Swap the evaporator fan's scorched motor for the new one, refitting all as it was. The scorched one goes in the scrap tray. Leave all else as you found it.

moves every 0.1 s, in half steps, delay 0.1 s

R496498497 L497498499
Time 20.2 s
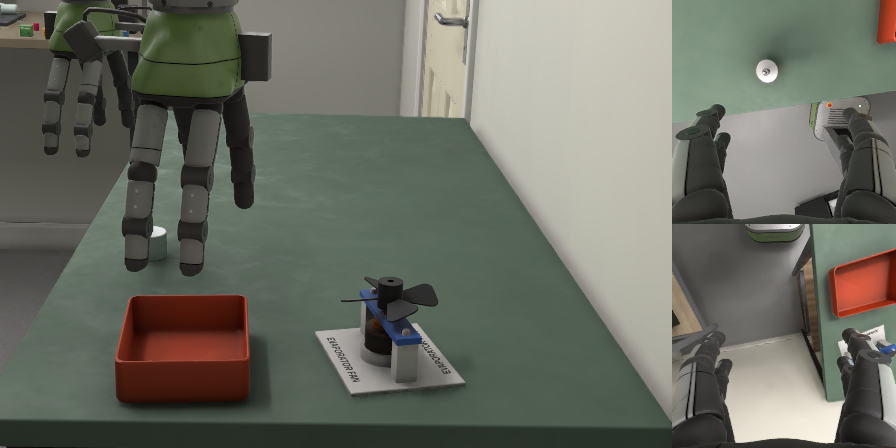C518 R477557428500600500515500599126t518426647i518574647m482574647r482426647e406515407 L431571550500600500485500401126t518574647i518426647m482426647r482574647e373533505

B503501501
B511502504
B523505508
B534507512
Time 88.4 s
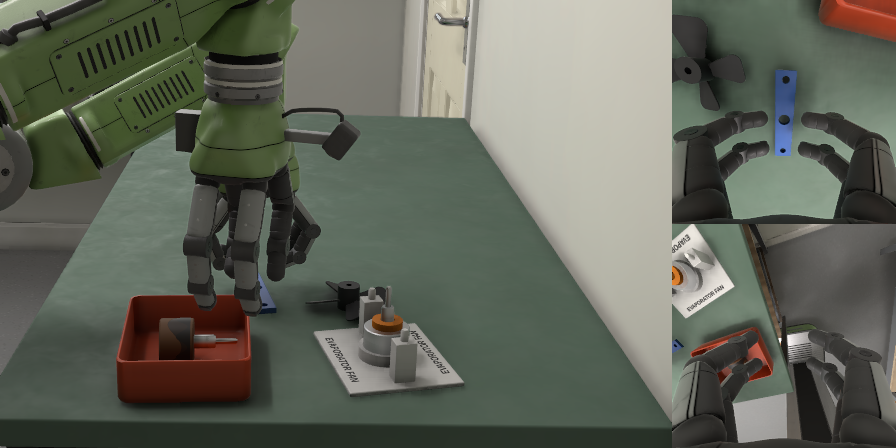C518 R484576446500600500479500402055t518464646i518535646m482535646r482465647e418534413 L481605529500600500403500474032t519524630i518476630m482477630r482524630e413568502

hold
L497510499
L498522501500502500500
L498530501e496510502
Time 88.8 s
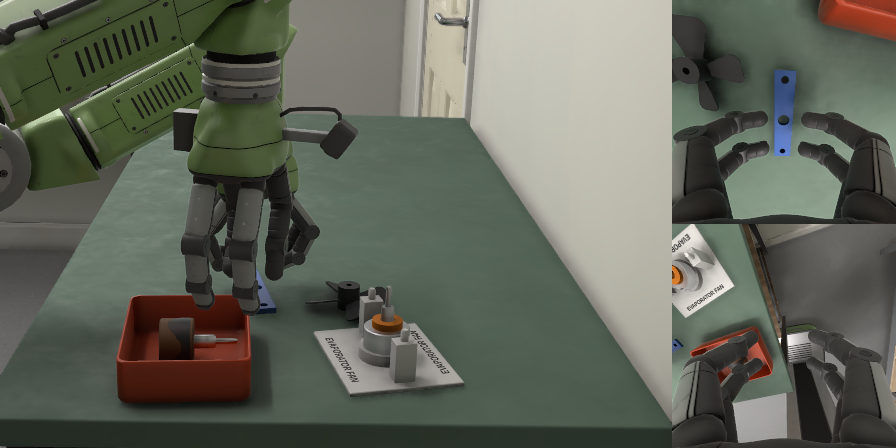C518 R484576446500600500479500402055t518464646i518535646m482535646r482465647e418534413 L481607529500600500403500474032t519524630i518476630m482477630r482524630e413569502

L497530499e495506498
L496526497
L496518497
L499508498
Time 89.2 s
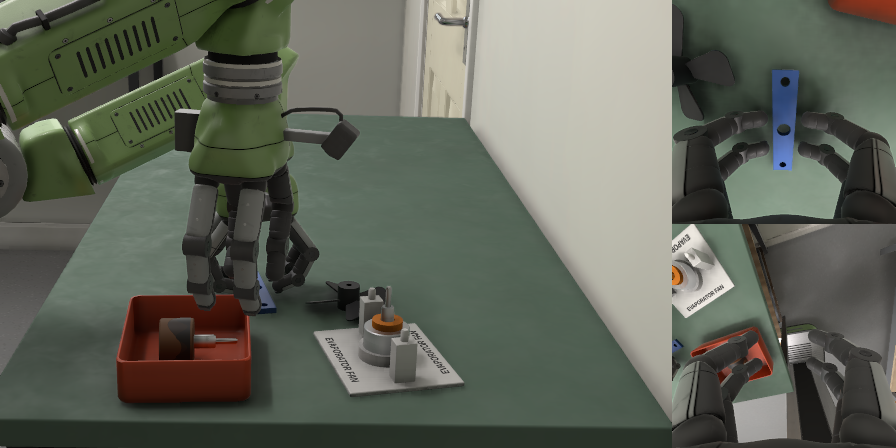C518 R484576446500600500479500402055t518464646i518535646m482535646r482465647e418534413 L481612529500600500403500475032t519524630i518476630m482477630r482524630e411570502

hold
L497500499m500499501
Lt500497501i500502501m500502501r500498501
Lt500495500i500505500m500504500r500496500
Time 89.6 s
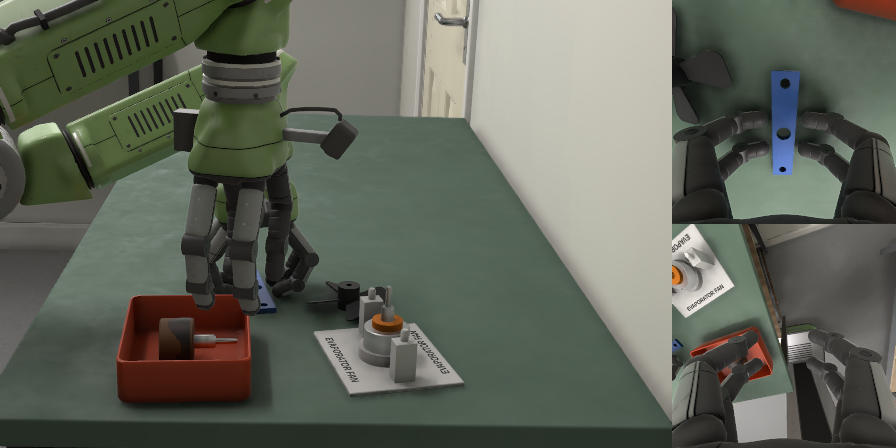C518 R484576446500600500479500402055t518464646i518535646m482535646r482465647e418534413 L481613529500600500403500475031t519524630i518476630m482477630r482523630e411571502

Lm500505500
Lt500496500i500505500m500505500r500495500
Li500505500m500505500r500496500
Lt500503500i500500501m500500501r500499500
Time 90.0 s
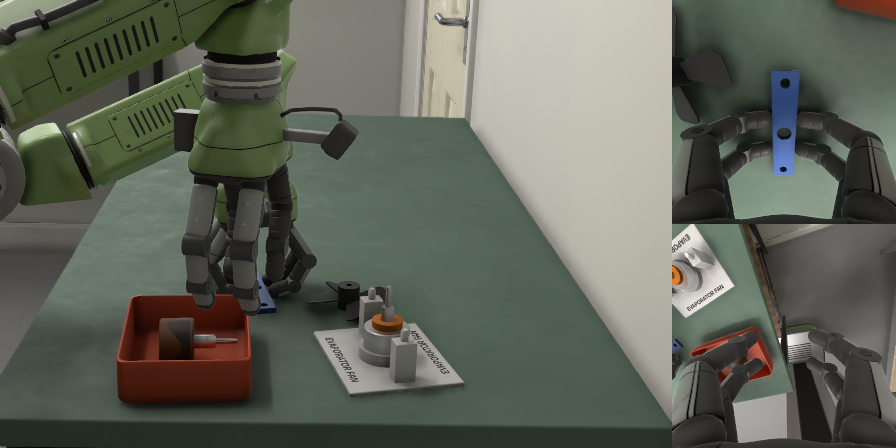C518 R484576446500600500479500402055t518464646i518535646m482535646r482465647e418534413 L481613529500600500403500475022t519519631i518481631m482481631r482519630e411571502

Lt500497497i500508496m500508496r500492496
Lt500491494i500516491m500516491r500484491
Lt500486492i500522486m500522486r500478486
Li500520488r500479488
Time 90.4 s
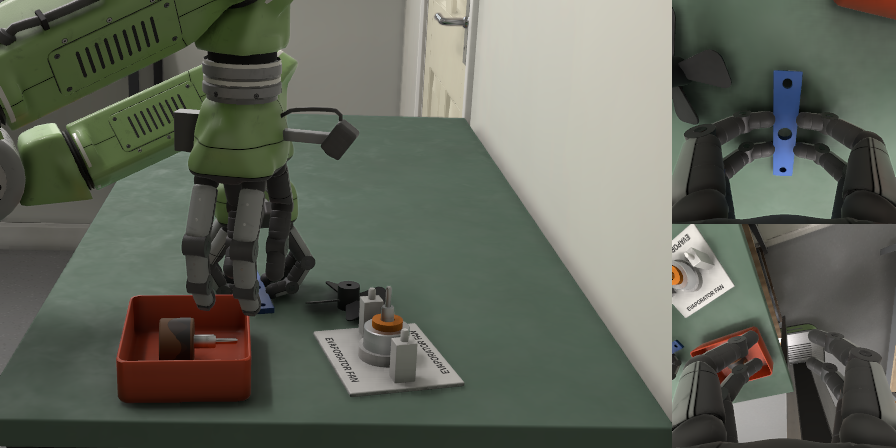C518 R484576446500600500479500402055t518464646i518535646m482535646r482465647e418534413 L481613529500600500403500475019t519519629i518483629m482483629r482518629e411571502

Lm500520488
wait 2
L499480498
L499460498
L498432496
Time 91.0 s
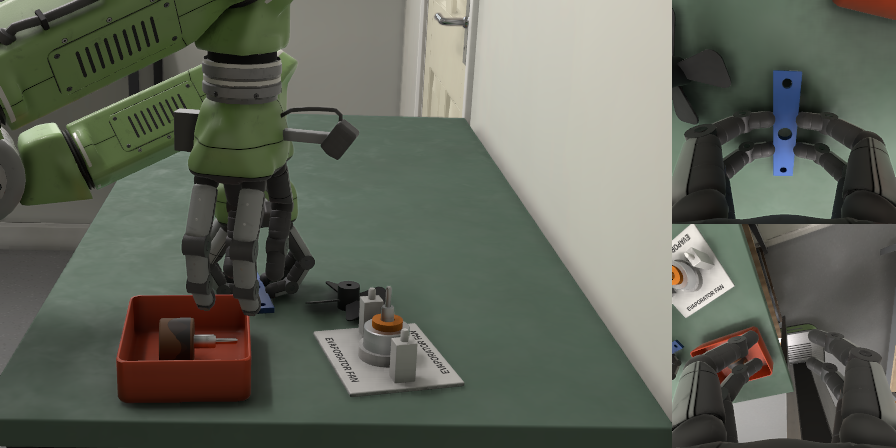C518 R484576446500600500479500402055t518464646i518535646m482535646r482465647e418534413 L481610529500600500403500475019t519519629i518483629m482483629r482518629e412569502

L501414493
L519414475
L538428453
L554458432
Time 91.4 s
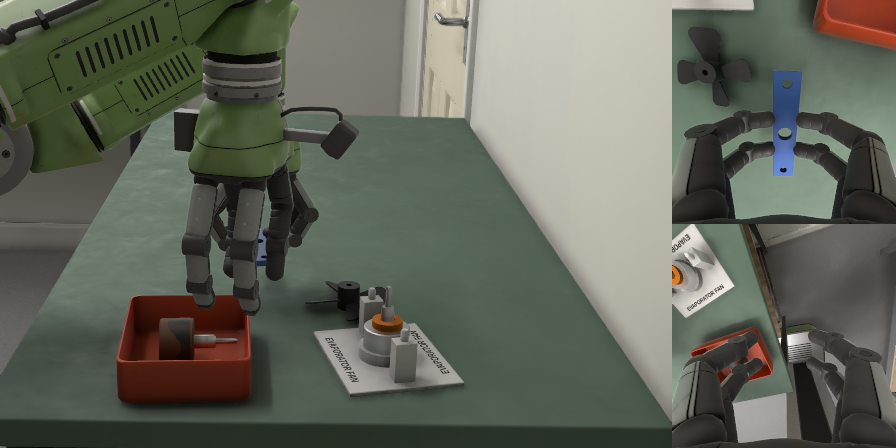C518 R484576446500600500479500402055t518464646i518535646m482535646r482465647e418534413 L484595526501600500403501475019t519519629i518483629m482483629r482518629e416559502

L565482422
L569496416
L567498417500498500500
L567498417
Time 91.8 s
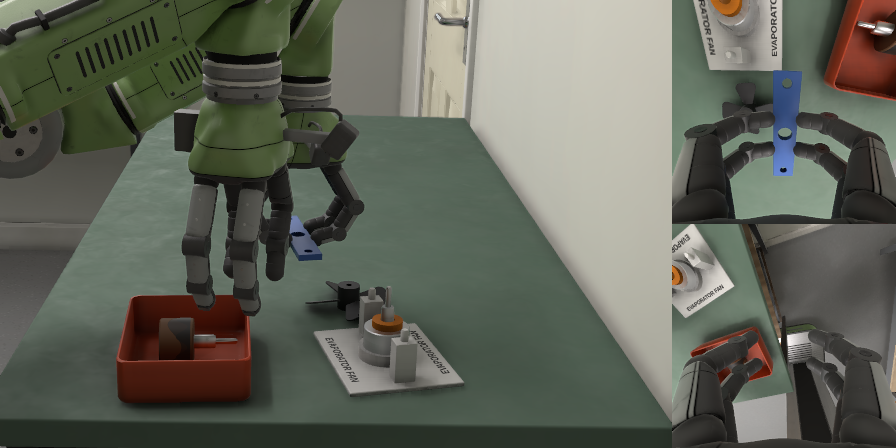C518 R484576446500600500479500402055t518464646i518535646m482535646r482465647e418534413 L497592511499600500403499475019t519519629i518483629m482483629r482518629e428556497

L565496418
L562496422
L557498429
L544498444
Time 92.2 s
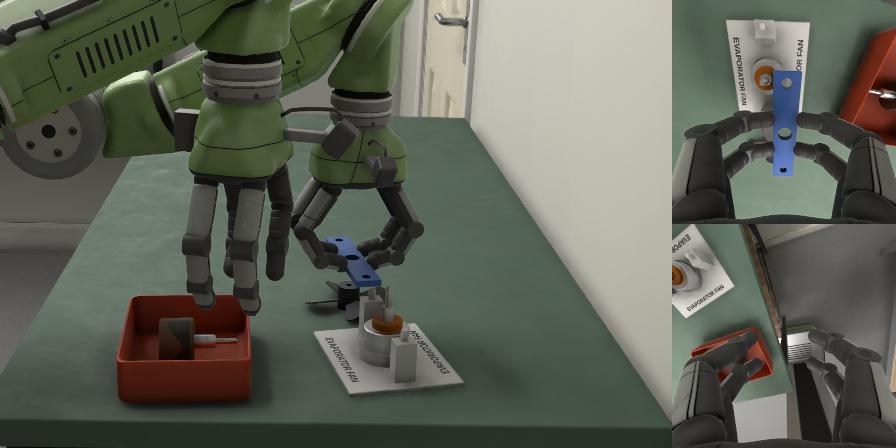C518 R484576446500600500479500402055t518464646i518535646m482535646r482465647e417534413 L511592494499600500403499474019t519519629i518483629m482483629r482518629e440554491

L528496462
L513496481
hold
L497498499
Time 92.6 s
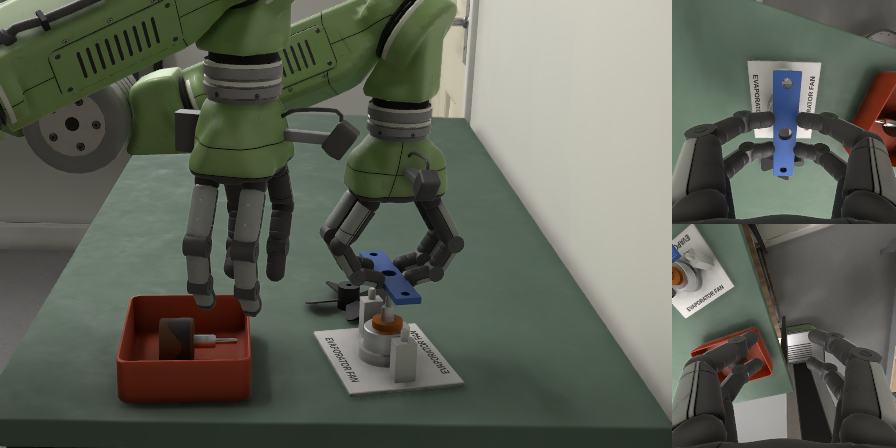C518 R484576446500600500479500402055t518464646i518535646m482535646r482465647e417534413 L517592487499600500403499474019t519519629i518483629m482483629r482518629e443552488

L497498499499498498500
L497498499
hold
L497500499
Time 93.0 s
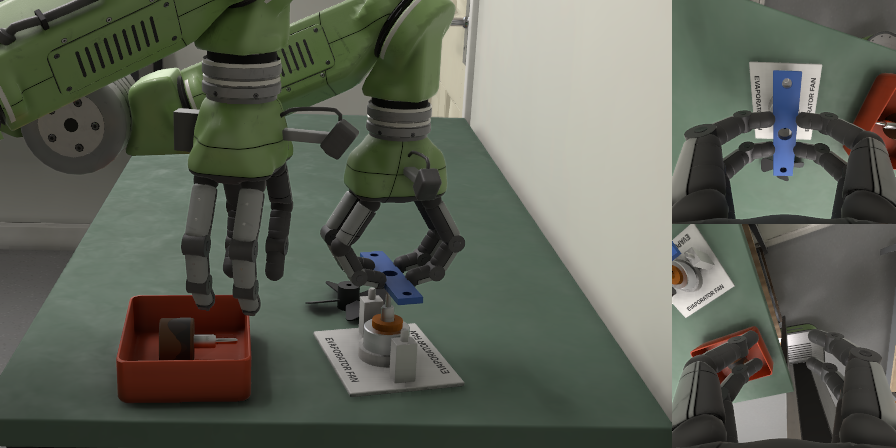C518 R484576446500600500479500402055t518464646i518535646m482535646r482465647e417534413 L517592488500600500404500473019t519519629i518483629m482483629r482518629e443552488

L496512502
L496526502499500503500
L496534502
L498532501
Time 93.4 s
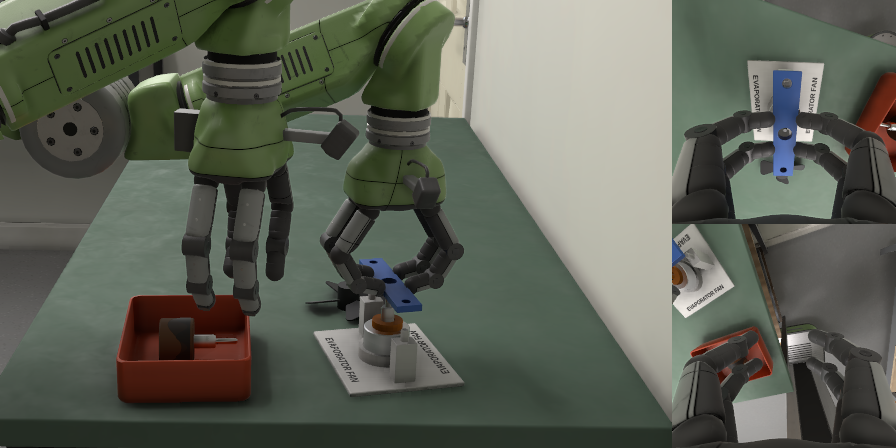C518 R484576446500600500479500402055t518464646i518535646m482535646r482465647e417534413 L517596488499600499404499473019t519519629i518483629m482483629r482518629e443554489

L497526499
L496520497
L496516497i500520489r500478487
L497514499
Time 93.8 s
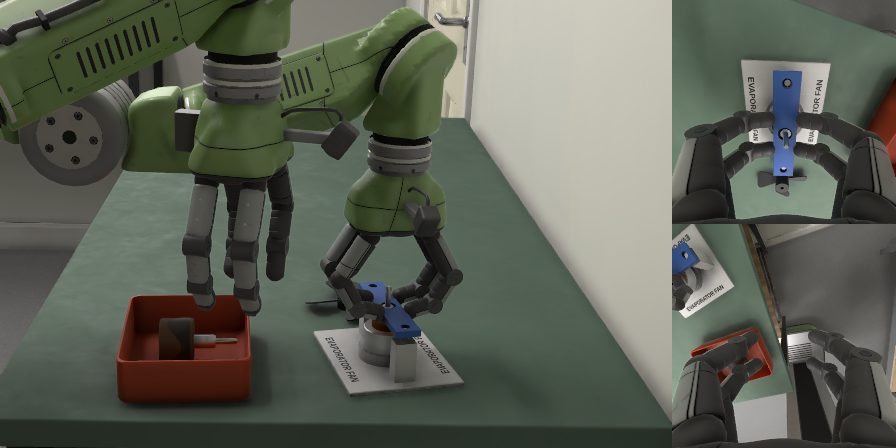C518 R484576446500600500479500402055t518464646i518535646m482535646r482465647e417534413 L517602488499600499404498473019t519519629i518483629m482483629r482518630e442556489

L497512499
L496520500
L496526500
L496532500
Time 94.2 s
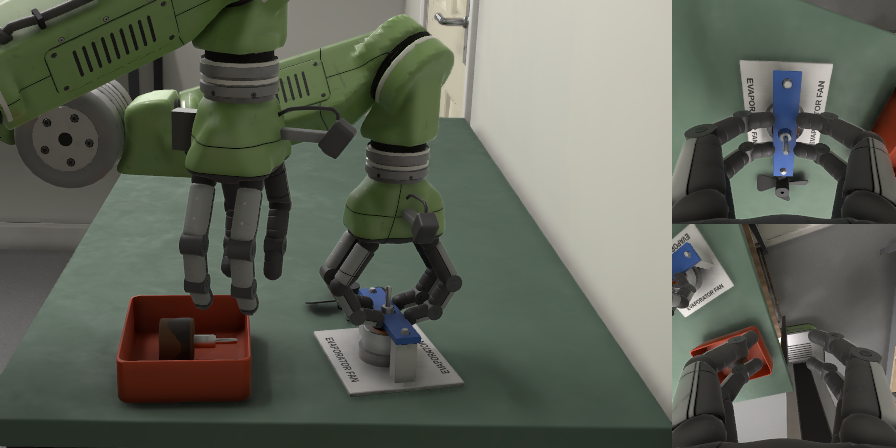C518 R483576446500600500479500402055t518464646i518535646m482535646r482465647e418534413 L517602488500600499404500473019t519519629i518483629m482483629r482518629e442556489

L496532500
hold
Li500520489r500478489
hold
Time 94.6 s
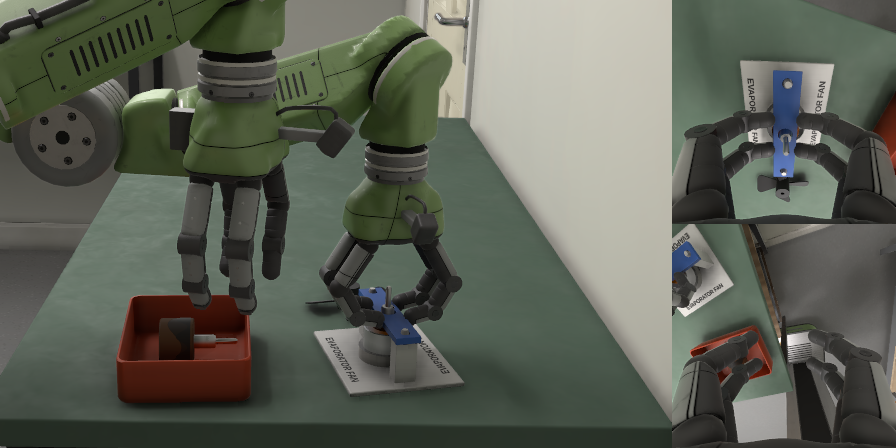C518 R483576446500600500479500402055t518464646i518535646m482535646r482465647e418534413 L517602488501600499404500473020t519519628i518484629m482483628r482519628e442556489

hold
L496534500
L496536500
L494540501
L494536501
L492538502
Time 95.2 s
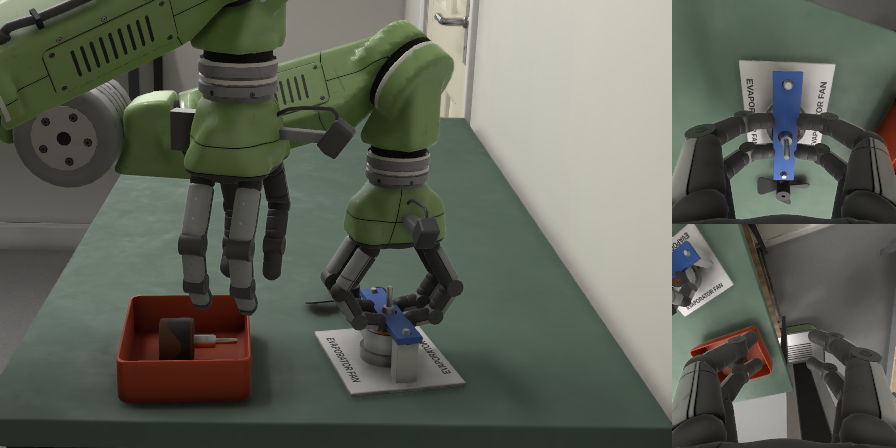C518 R483576446500600500479500402055t518464646i518535646m482535646r482465647e418534413 L517603488501600499404500473018t519518627i518484627m482484626r482518627e442556489

L492540502t500488497i500518492m500518492r500480492
hold
hold
L494526501
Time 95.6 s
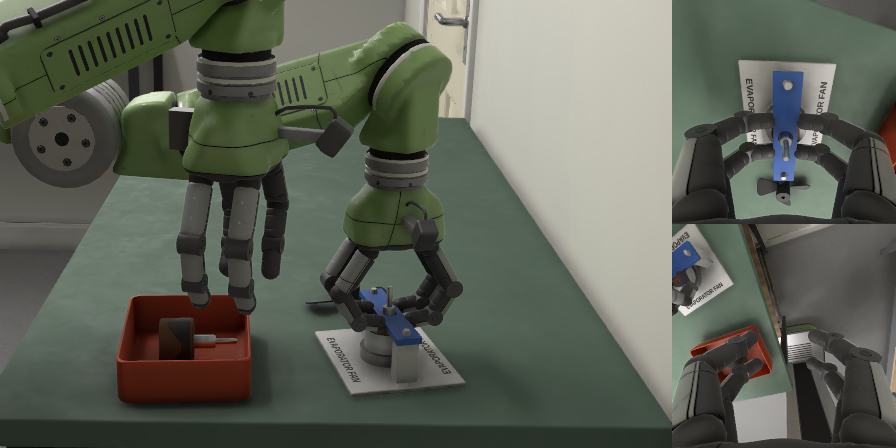C518 R483575446500600500479500402055t518464646i518535646m482535646r482465647e418534413 L517604488501600499404501473018t519518627i518485627m482484626r482518626e442556489

L494512501
L494502501
L493494499
L493494499
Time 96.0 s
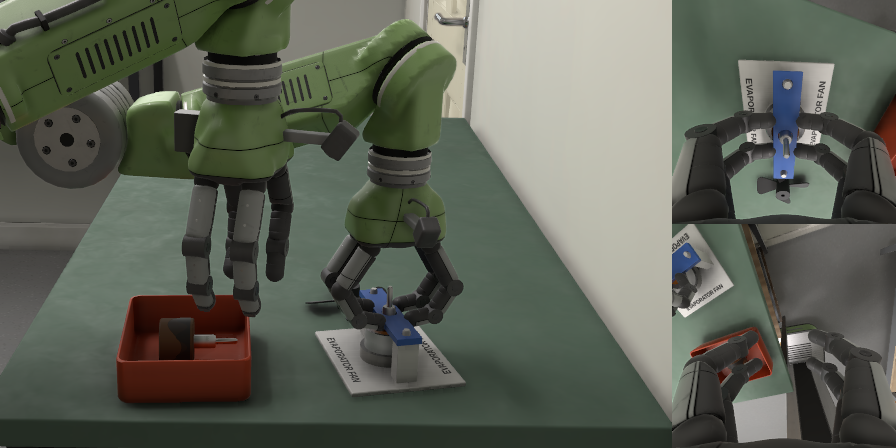C518 R484576446500600500479500402055t518464646i518535646m482535646r482465647e418534413 L517603488499600499404499473018t519518629i518484628m482484628r482518628e442556489

Lt500488494i500519489m500520489r500479489
hold
L496496500
hold
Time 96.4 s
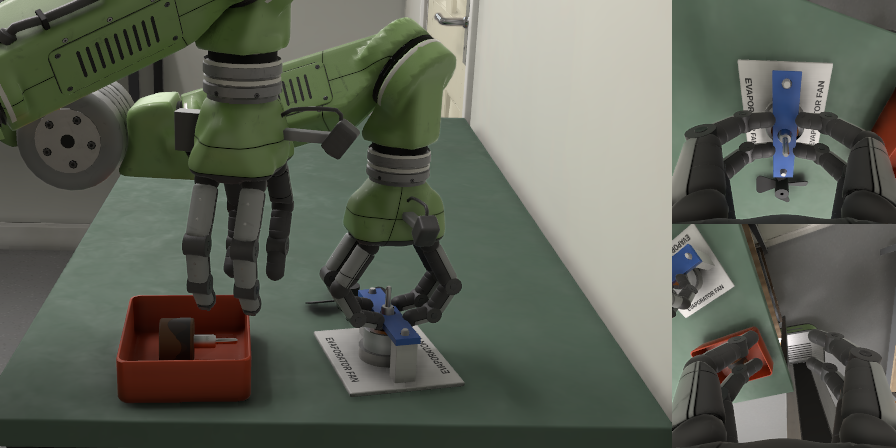C518 R484576446500600500479500402055t518464646i518535646m482535646r482465647e417534413 L517603488499600499404498473018t519518629i518484629m482484628r482518629e442556489

hold
hold
L497492499
L497490499
L497490499
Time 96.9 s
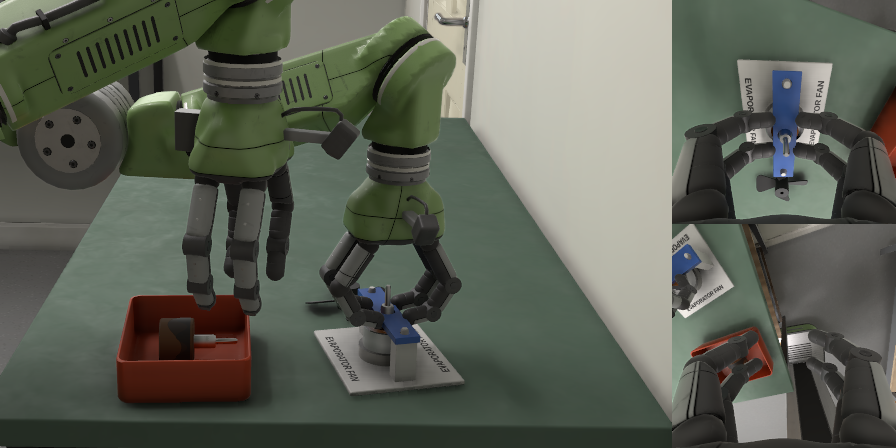C518 R484576446500600500479500402055t518464646i518535646m482535646r482465647e417534413 L517602488499600499404499473018t519518629i518484629m482484628r482518629e442556489

hold
hold
hold
L496502497t500494497i500511495m500511495r500489495
L496506497t500500499i500501500m500501500r500499500
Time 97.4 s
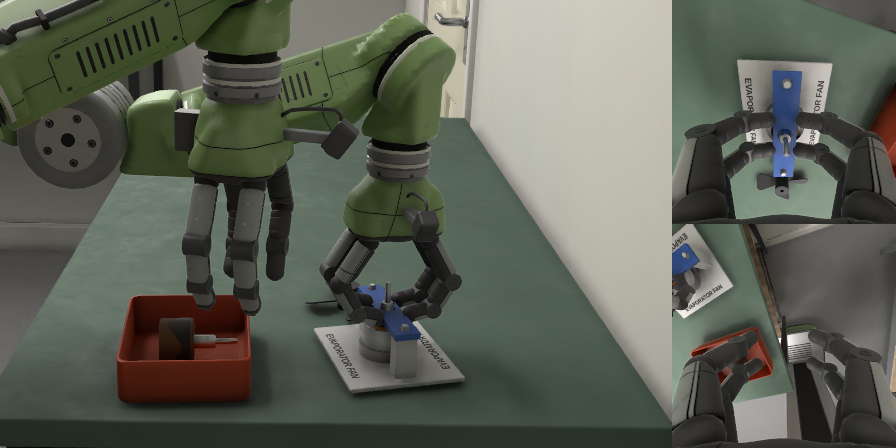C518 R484576446500600500479500402055t518464646i518535646m482535646r482465647e417534413 L517602488499600499404499473018t519518629i518484629m482484629r482518629e442556489

Lt500501500i500499500m500499500r500501500
L497500499t500501500i500499500
L497500499t500502500i500499500m500499500r500501500
Lt500503500i500498500m500498500r500502500
L497498499t500507502i500492500m500492500r500507500
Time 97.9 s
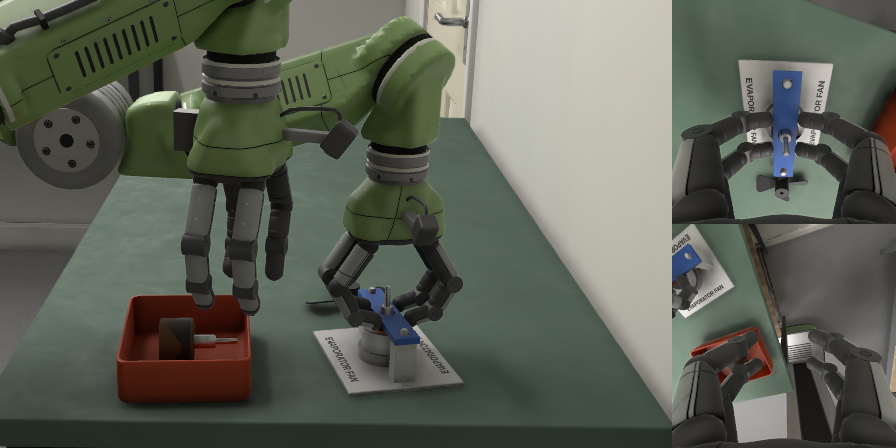C518 R484576446500600500479500402055t518464646i518535646m482535646r482465647e417534413 L517602488499600499404499473023t519521629i518482629m482481629r482520630e442556489

L497494499t500505501i500491501m500492501r500508501
L497478499i500494501m500494501r500505501
L496460502500502500500
L495440509500510500500
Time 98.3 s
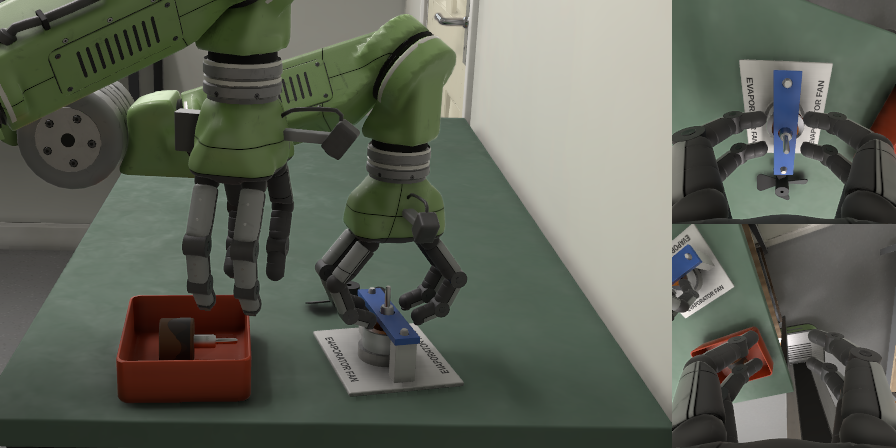C518 R484576446500600500479500402055t518464646i518535646m482535646r482465647e417534413 L517600488499600499404499473037t519527630i518474630m482474630r482527630e442555489

L494432520500520500500t500499500i500501500m500501500r500498500
L493452541500538500500
L490480558500556500500
L486498564500564500500
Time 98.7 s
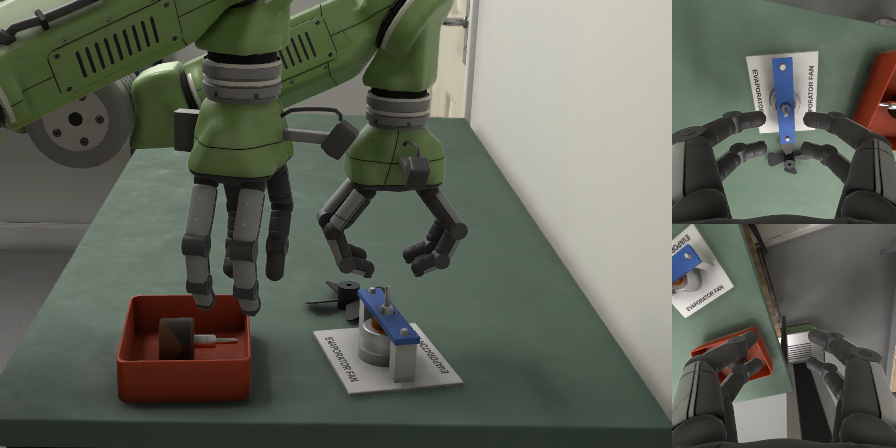C518 R484576446500600500479500402055t518464646i518535646m482535646r482465647e417534413 L516590494499600499400499493035t519526630i518474630m482474630r482526630e443551493

L487498566500566500500
L487498566500566500500
L487498566502566499500
L488502563501564497500
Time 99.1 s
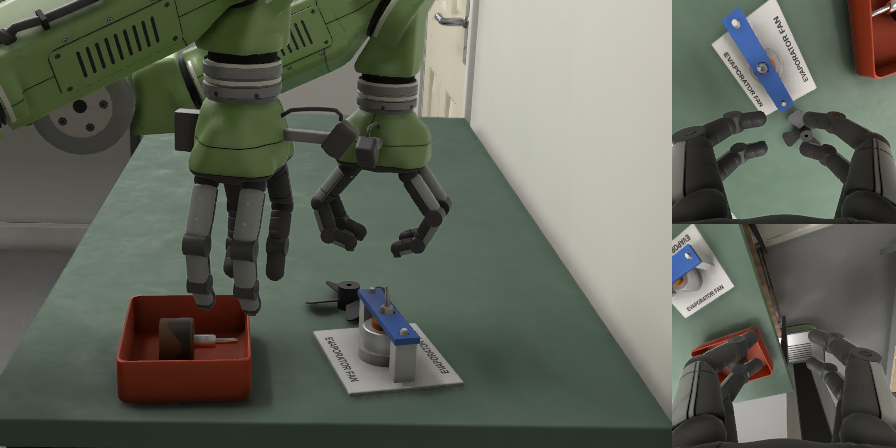C518 R484576446500600500479500402055t518464646i518535646m482535646r482465647e417534413 L514589508499600499408500539035t519526630i518475630m482475630r482525630e441549499

L488508563499564498500
L489528556500558500500
L491546546502548499500
L493550528502530499500
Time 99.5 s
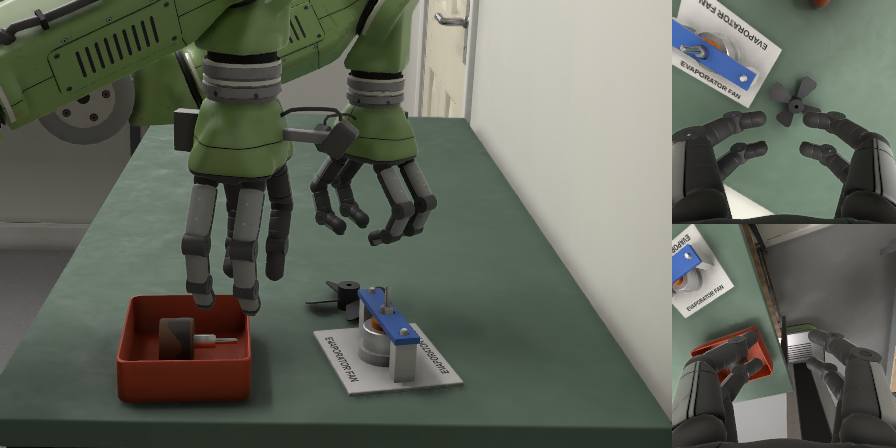C518 R484576446500600500479500402055t518464646i518535646m482535646r482465647e417534413 L512594521500600499433500574035t519526630i518475630m482475630r482525630e439550504

L496540511
L496520502
L496504497500500500500
hold
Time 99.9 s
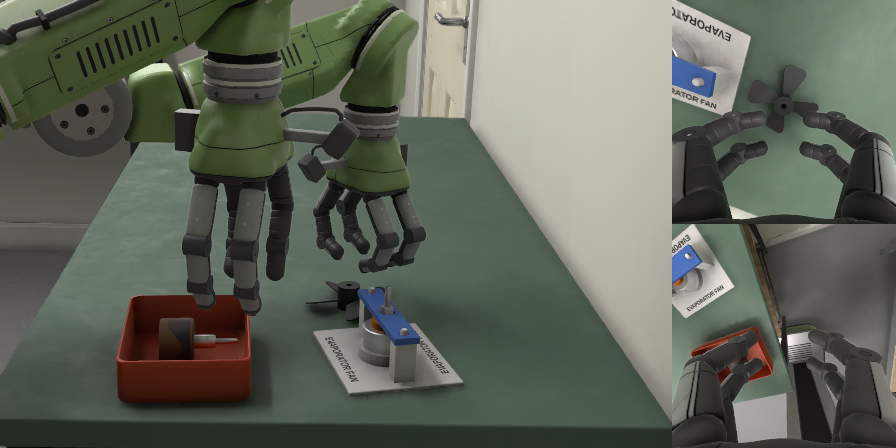C518 R484576446500600500479500402055t518464646i518535646m482535646r482465647e417534413 L512601524500600500440500580035t519526630i518475630m482475630r482525630e438553505

L497498499
L497502499
L496516497502496499500
L496532495501492497500t499498500i500502500m500502500r500497500
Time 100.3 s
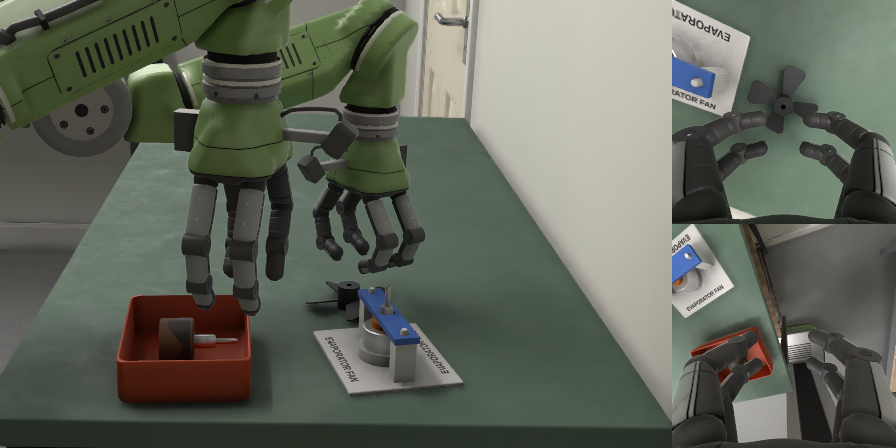C518 R484576446500600500479500402055t518464646i518535646m482535646r482465647e417534413 L512602524500600499440500580035t519526630i518475630m482475630r482525630e438553505

L496540495t499496500i500505500m500504500r500495500
L496532497
L497518499t500496500i500505500m500504500r500495500
Li500505500m500504500r500495500
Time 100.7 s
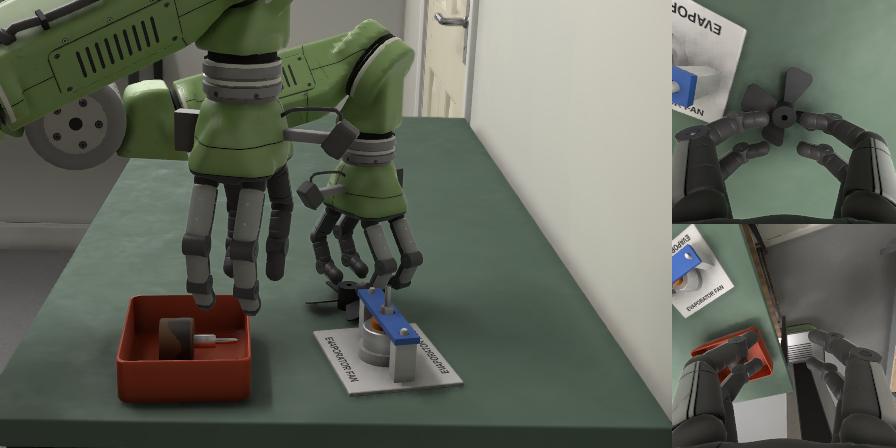C518 R484576446500600500479500402055t518464646i518535646m482535646r482465647e417534413 L511609523500600500438500578027t518522630i518479630m482478630r482521630e437556504

Lt500498500m500504500r500495500
Lt500497500i500504500m500504500r500495500
Lt500497500i500505500m500504500r500495500
Lt500501500i500500501m500504500r500495500
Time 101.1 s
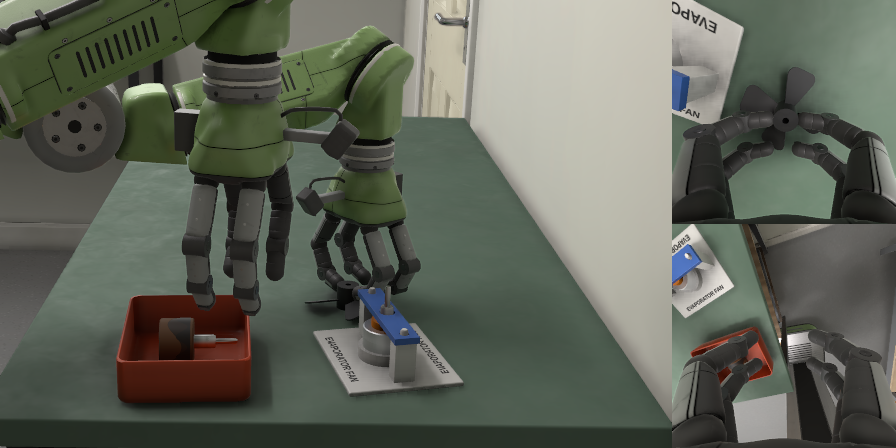C518 R484576446500600500479500402055t518464646i518535646m482535646r482465647e417534413 L511609524501600500438501578020t518519631i518483631m482482630r482515630e437556504

Li500499500m500504501r500495500
Lm500504501r500495501
Lm500504500r500495500
Lm500505500r500495500
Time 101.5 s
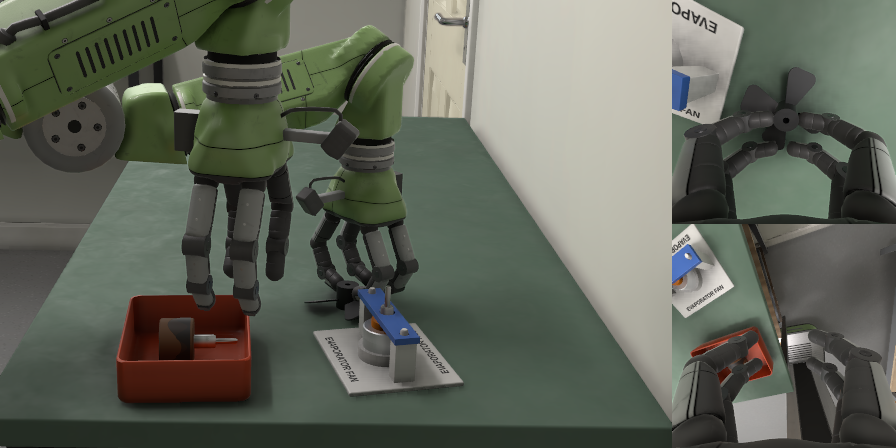C518 R484576446500600500479500402055t518464646i518535646m482535646r482465647e417534413 L511609524501600500438501578022t518521631i518482631m482487631r482510631e437556504

Lm500505500r500495500
Lm500505500
Lm500505500
Lt500494499i500505498m500505497r500495497
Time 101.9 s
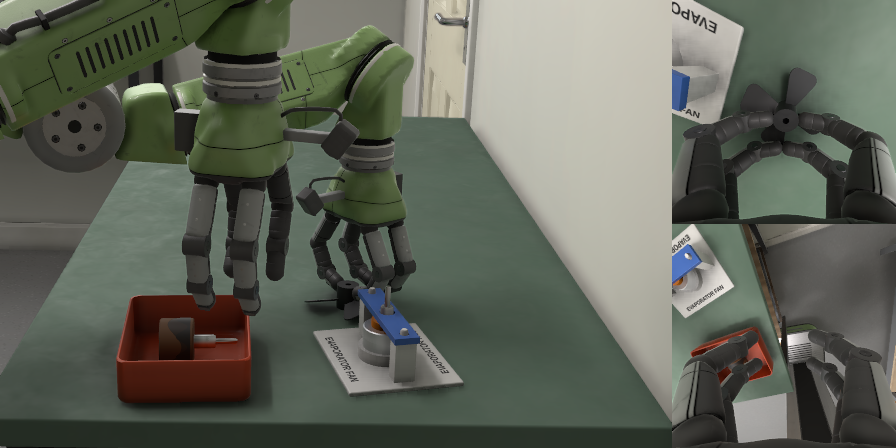C518 R484576446500600500479500402055t518464646i518535646m482535646r482465647e417534413 L511609524501600500438501578022t518521630i518482631m482492631r482506631e437556504

Lt500488495i500514493m500513491r500486490
Lt500497500i500501500m500502499r500498499
Lt500493497i500509495m500510494r500490494
Lt500488494i500518490m500518489r500483488
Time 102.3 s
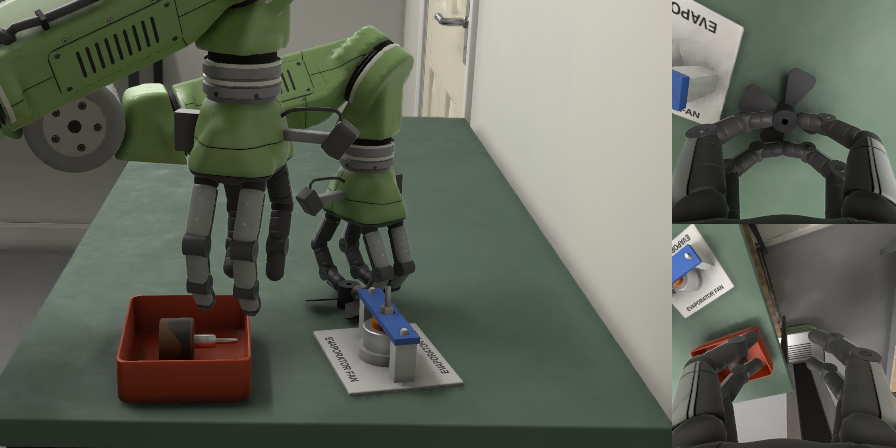C518 R484576446500600500479500402055t518464646i518535646m482535646r482465647e417534413 L511609524500600500438501578019t518518630i518483631m482493631r482505631e437556504

Lt500484490i500523485m500523483r500478482
hold
Lt501484491i500524486r500477483
L496496497m500522484
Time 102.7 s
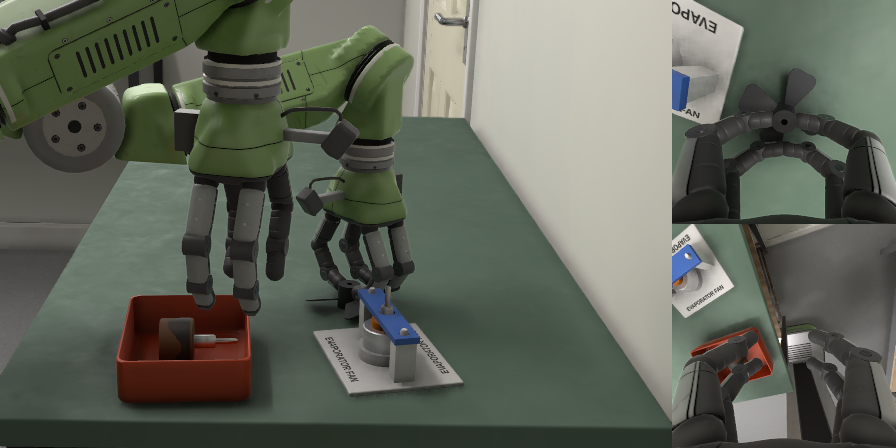C518 R484576446500600500479500402055t518464646i518535646m482535646r482465647e417534413 L511609524501600500438501578017t517516630i518483630m482494630r482504630e437556504

L496480497
L497462499
L499436498
L499416494
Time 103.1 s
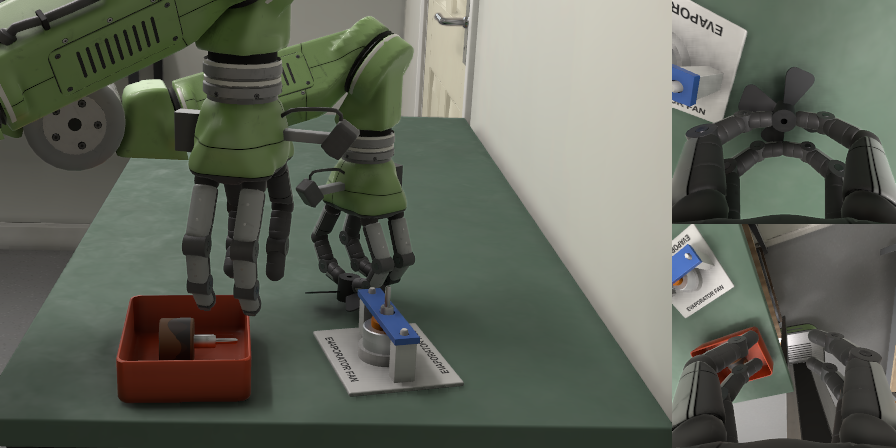C518 R484576446500600500479500402055t518464646i518535646m482535646r482465647e417534413 L511603524501600500438501578017t519516631i518483631m482494630r482504630e437554504

L507412472
L516426446
L526454419501502502500
L530480406
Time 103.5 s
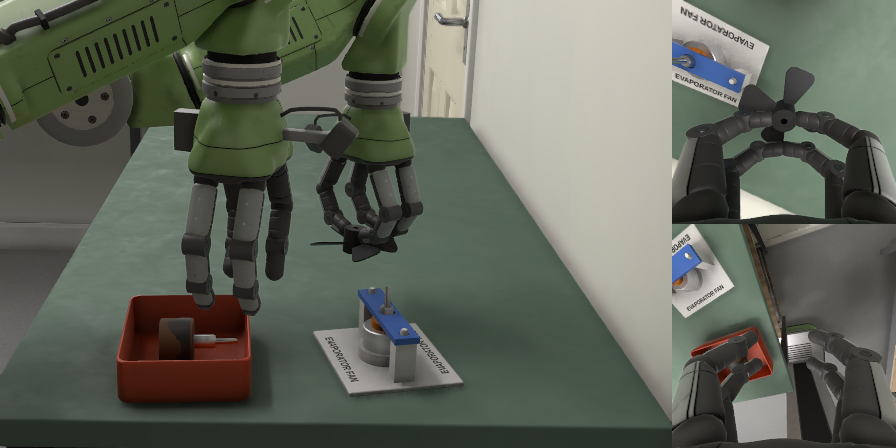C518 R484576446500600500479500402055t518464646i518535646m482535646r482465647e417534413 L514589516501600500438501578017t519516631i518483631m482494630r482504630e441547500

L529496404500502500500
L527498412500502500500
L520496431
L512496452499502498500
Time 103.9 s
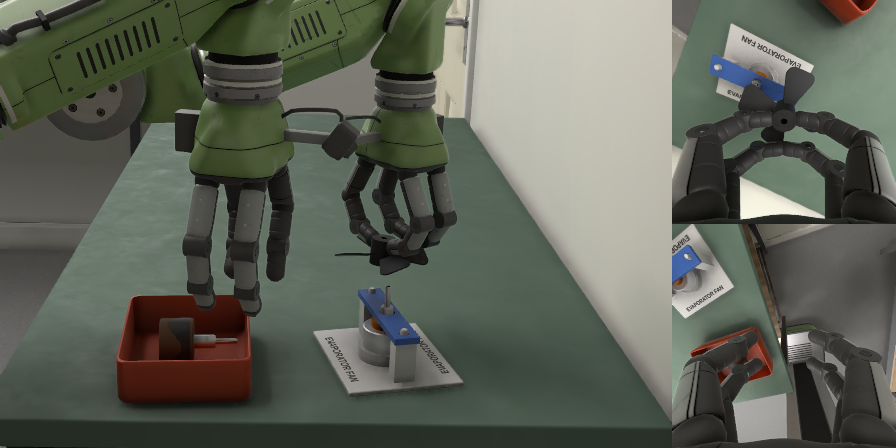C518 R484576446500600500479500402055t518464646i518535646m482535646r482465647e417534413 L521588496500600501439499579017t519516631i518483631m482494630r482504630e446545492

L503498474499502498500
hold
hold
L497498499
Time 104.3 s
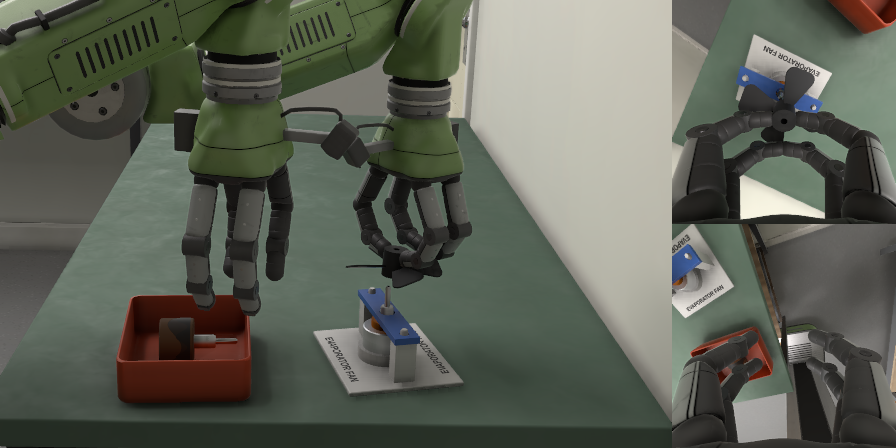C518 R484576446500600500479500402055t518464646i518535646m482535646r482465647e417534413 L522588493500600500440500580017t519516631i518483631m482494630r482504630e447545491

hold
L496498495501500497500
L493498490502502495500i501524484
L489498487504502494500
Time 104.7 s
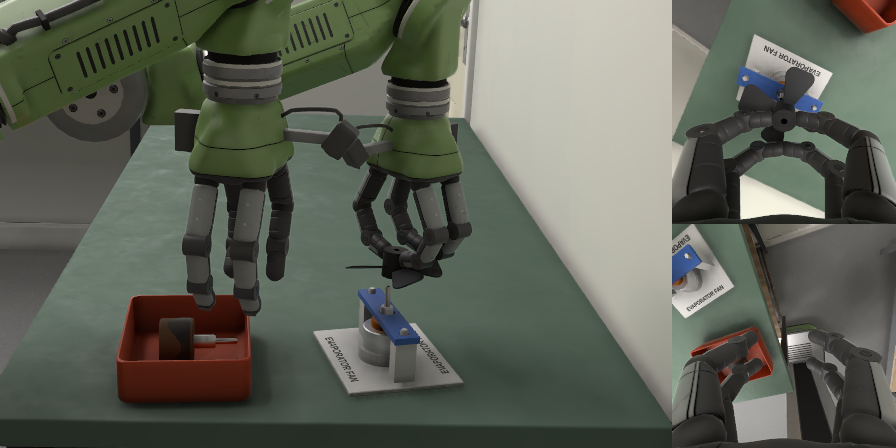C518 R484576446500600500479500402055t518464646i518535646m482535646r482465647e417534413 L522588493502600501440501580017t519516631i518483631m482494630r482504630e445546491

L489500487504500494500
L491502491502500495500
L493508495
L496510497i501524484
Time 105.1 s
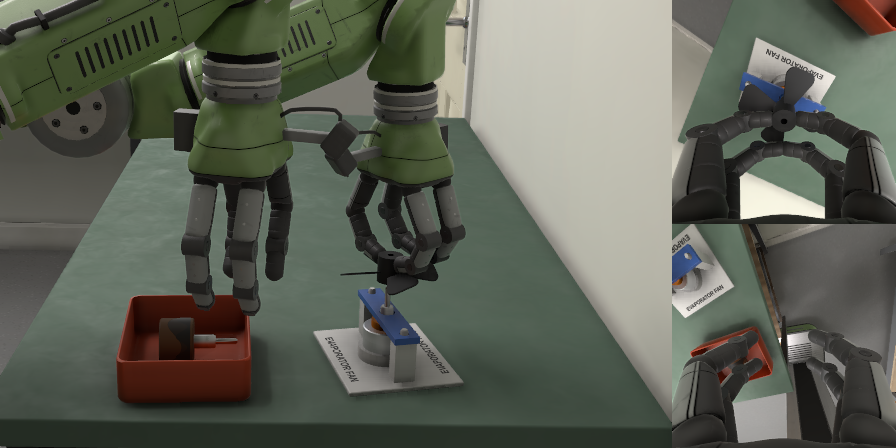C518 R484576446500600500479500402055t518464646i518535646m482535646r482465647e417534413 L520589491506600502440501580017t519516631i518483631m482494630r482504630e443549489

L497512499502500499500i501524484
L497510499i501524484
L496510497i501524484
L497512499i501524484
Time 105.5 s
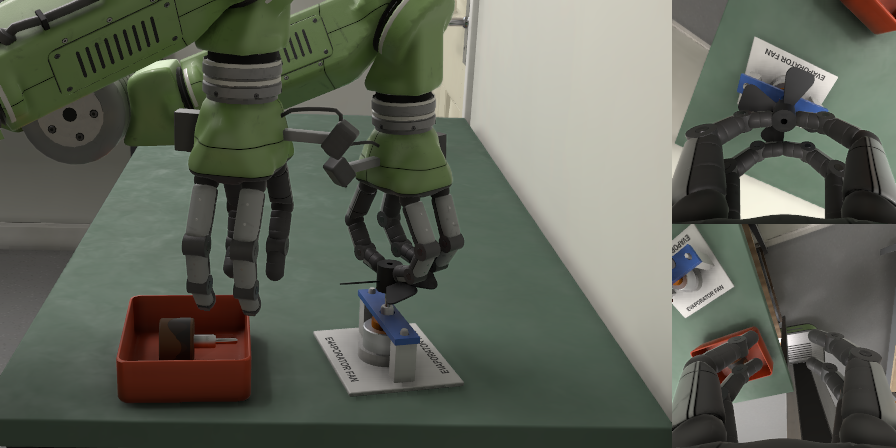C518 R484576446500600500479500402055t518464646i518535646m482535646r482465647e417534413 L520591491506600503440501580017t519516630i518483630m482494630r482504630e442550489

L497516499i502524485
L497520499i502524485
L497520499i502524486
L496522500i502524486
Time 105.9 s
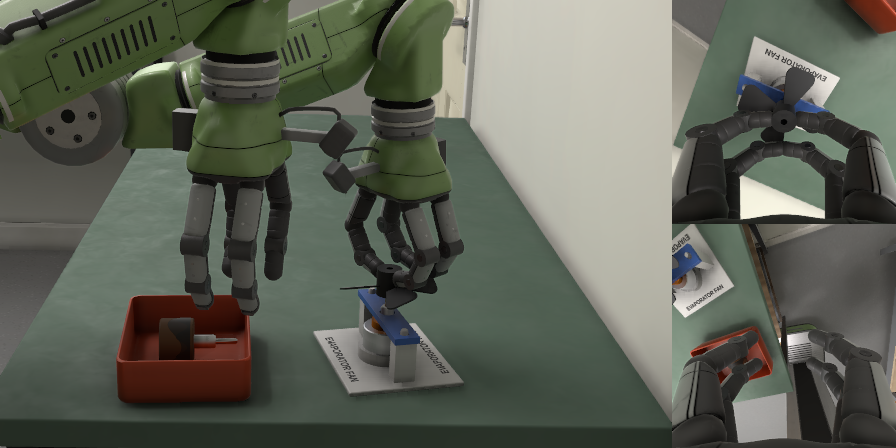C518 R484576446500600500479500402055t518464646i518535646m482535646r482465647e418534413 L520592491506600503440501580017t519516630i518483630m482494630r482504630e443551489

L496524500i502524486
L496526500i502524486
L500498500500500500500i502524486
L497494499i502524486
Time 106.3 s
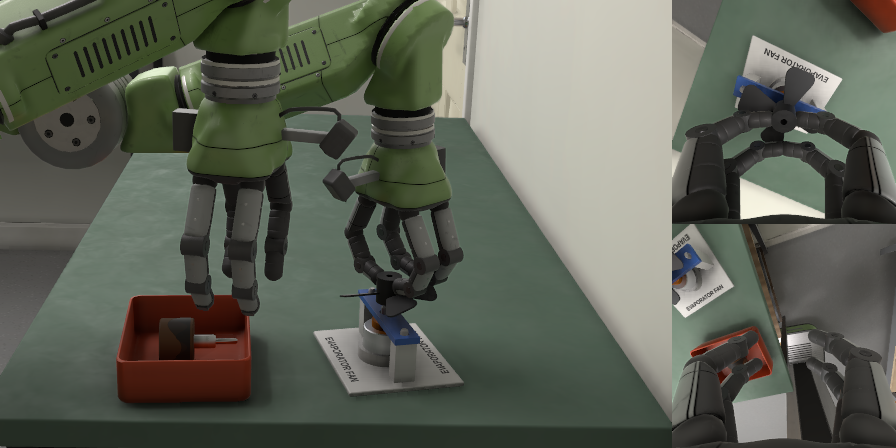C518 R484576446500600500479500402055t518464646i518535646m482535646r482465647e418534413 L521593491506600502440501580017t519516631i518483631m482494630r482504630e442551489

Li502524484
L495496498i502525484
Li502525484
Li502525484
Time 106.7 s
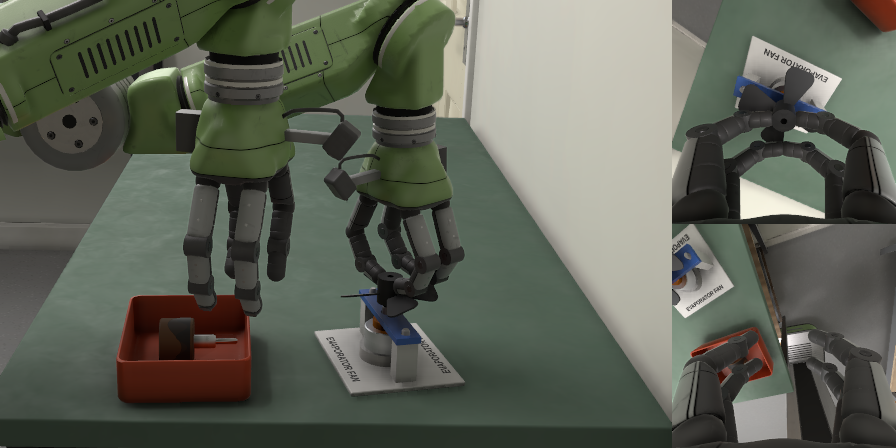C518 R484576446500600500479500402055t518464646i518535646m482535646r482465647e417534413 L520593491506600503440501580017t519516631i518483631m482494630r482504630e442552489

Li502524484
Li502524484
Li502524484
L497502499i502524484
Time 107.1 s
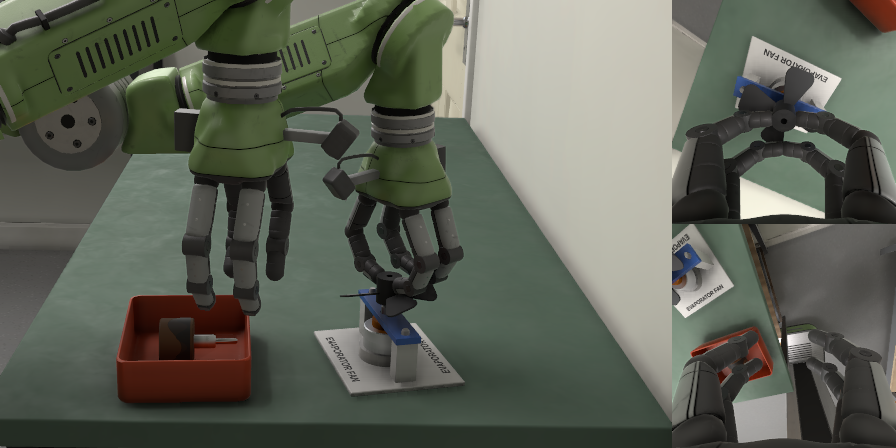C518 R484576446500600500479500402055t518464646i518535646m482535646r482465647e417534413 L521593491506600503440501580017t519516631i518483631m482494630r482504630e442552489

L496506500i502524484
L495510498i503525484
L495516498i503524484
L496520500i503524485
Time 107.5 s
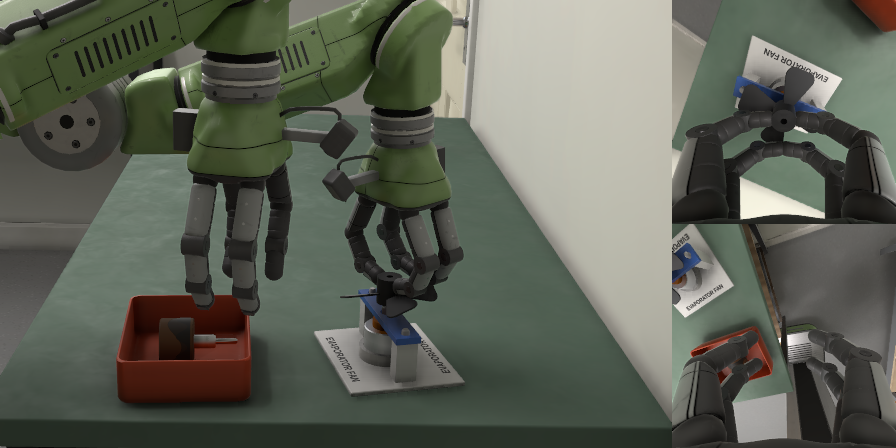C518 R484576446500600500479500402055t518464646i518535646m482535646r482465647e417534413 L521594491507600503440502580017t519516630i518483630m482494630r482504630e442552489

L496524500i503524486
L496528500i503524486
L495528498i503524486
L495524498i503524485
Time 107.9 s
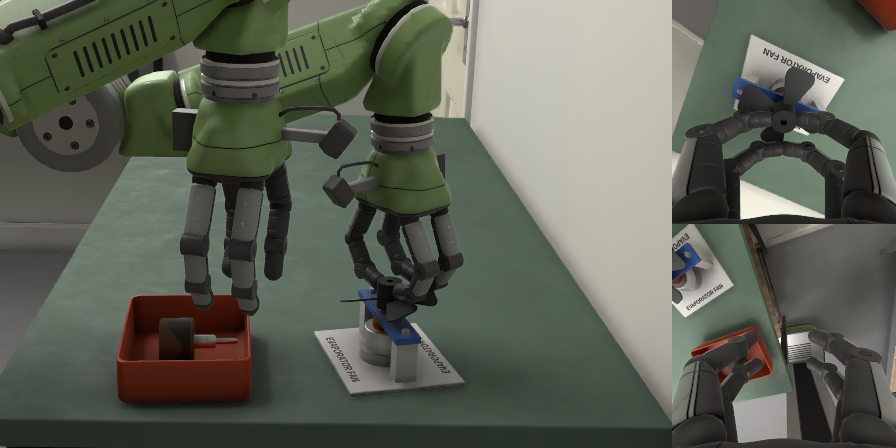C518 R484576446500600500479500402055t518464646i518535646m482535646r482465647e418534413 L521595491507600502440502580017t519516630i518483630m482494630r482504630e442552489

hold
hold
L496514500
L496504500
L496496500
